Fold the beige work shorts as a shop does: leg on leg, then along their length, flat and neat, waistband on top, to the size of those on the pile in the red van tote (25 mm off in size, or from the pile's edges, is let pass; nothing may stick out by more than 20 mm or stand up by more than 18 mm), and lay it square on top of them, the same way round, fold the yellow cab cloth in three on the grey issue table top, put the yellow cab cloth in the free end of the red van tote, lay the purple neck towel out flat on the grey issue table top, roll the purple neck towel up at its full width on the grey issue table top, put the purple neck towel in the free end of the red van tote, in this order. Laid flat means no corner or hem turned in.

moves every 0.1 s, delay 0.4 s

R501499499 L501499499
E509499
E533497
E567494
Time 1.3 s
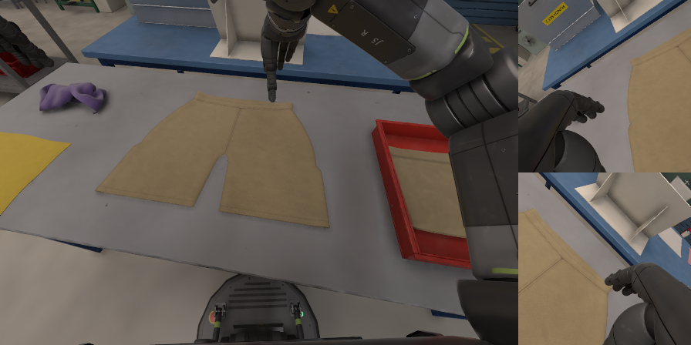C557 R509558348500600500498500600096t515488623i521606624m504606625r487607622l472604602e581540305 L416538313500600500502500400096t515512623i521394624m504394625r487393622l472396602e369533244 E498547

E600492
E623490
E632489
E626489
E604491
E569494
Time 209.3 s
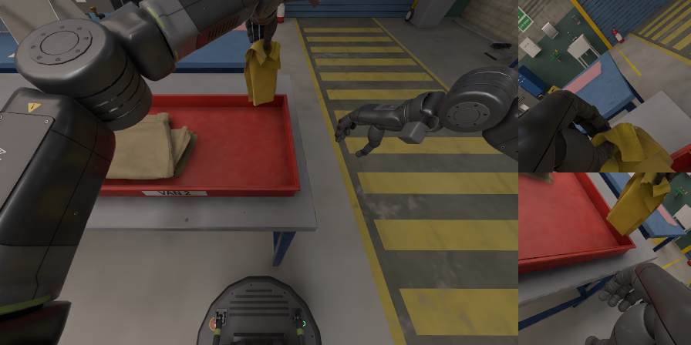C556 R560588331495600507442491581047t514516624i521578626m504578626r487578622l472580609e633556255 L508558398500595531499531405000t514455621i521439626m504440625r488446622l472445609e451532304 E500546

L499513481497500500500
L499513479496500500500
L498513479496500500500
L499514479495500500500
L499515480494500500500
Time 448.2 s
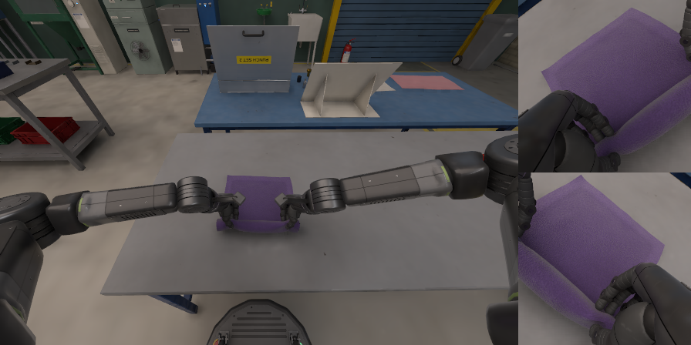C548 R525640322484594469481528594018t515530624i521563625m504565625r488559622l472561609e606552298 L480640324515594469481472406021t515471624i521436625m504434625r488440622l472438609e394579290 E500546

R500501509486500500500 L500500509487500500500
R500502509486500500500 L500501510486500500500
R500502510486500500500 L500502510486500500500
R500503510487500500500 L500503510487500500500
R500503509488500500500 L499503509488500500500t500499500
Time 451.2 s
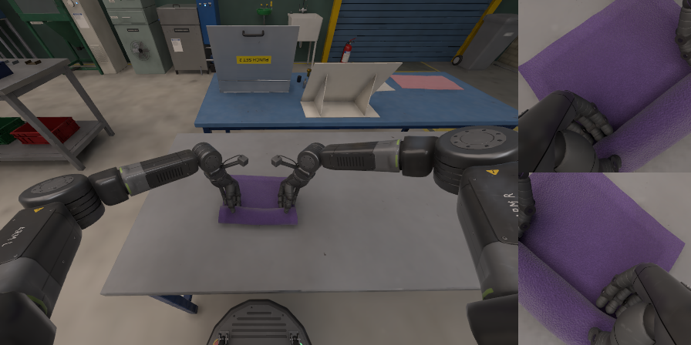C548 R525645339485581443481554582026t515526624i521567625m504567625r488568622l472570609e594555305 L480644339515581443481446418027t515474625i521433625m504433626r488432622l472430609e406579299 E500546

L500499500505500500500
hold
hold
hold
R500496498503500500500m500501500r500501500
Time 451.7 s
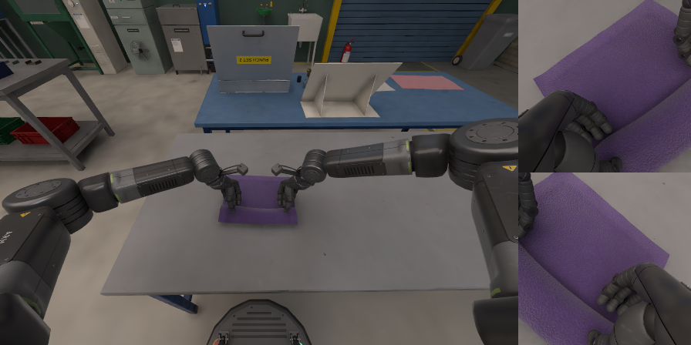C548 R524645340484590458481539590031t515524624i521570625m504570625r488570622l473572609e596552304 L481645341515590458481461410031t515476625i521430625m504430626r488430622l472428609e402579297 E500546

R500492498506500500500t500499500i500501500l500501500
R500487496511500500500m500501500
R500486494513500500500t500497500i500503500m500503500r500503500l500503500
R500487492515499500500
R500490491515500500500t500497500l500503500e512500493
R500492488515500500500t500497500i500503500m500503500r500503500l500503500
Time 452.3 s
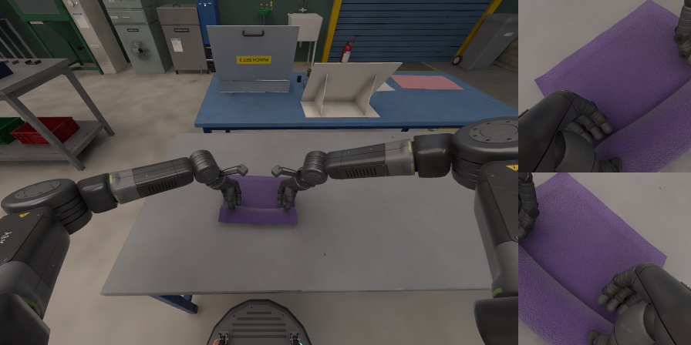C548 R524643340484592463481534592033t515523624i521571625m504571625r488571622l472573609e598550303 L481645341515590458481461410031t515476625i521430625m504430626r488430622l472428609e402579296 E500546

R500493485514500500500
R500494483514500500500t500495500i500504500m500504500r500504500l500504500
R500495483514500500500t500497500i500502500m500502500r500502500l500502500
R499498483515500500500t500496500i500504500m500504500r500504500l500504500
R499500485515500500500i499502500m500502500r500502500l500502500
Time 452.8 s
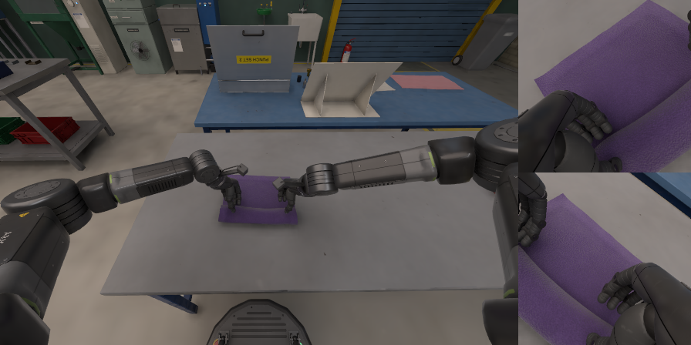C548 R524638337485598486481511598040t515519624i521575625m504575625r488575622l472577609e604551299 L481644341515590458481461410031t515476625i521430625m504430626r488430622l472428609e402579296 E500546

R499504485515500500500t500497500i499503500m500503500r500503500l500503500
R500507487515500500500i500502500l500502500e501525496
R500511488515500500500e499526497
R500512492515500500500t501501500i500499500m500499500r500499500l500499500e497525498
R500514494513500500500
